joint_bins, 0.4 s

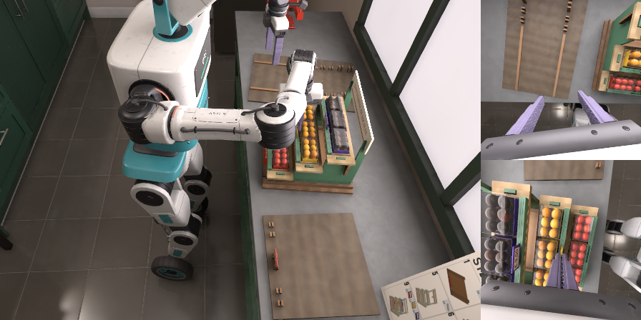R joints 99 5 -99 89 -86 81 -12, 444 43 972, 10 1 -100, -99 -8 -10, 3. L joints 91 82 -77 127 98 -101 66, 330 350 1029, 0 1 -100, 34 -94 0, 86. Torso joints 397. Base. Camera 331 -782 1816, -5 61 -79, 99 13 4

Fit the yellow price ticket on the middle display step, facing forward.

127 127 128 124 130 129 124 10 128 128 128 128 128 128 128 172 128 128 128 128
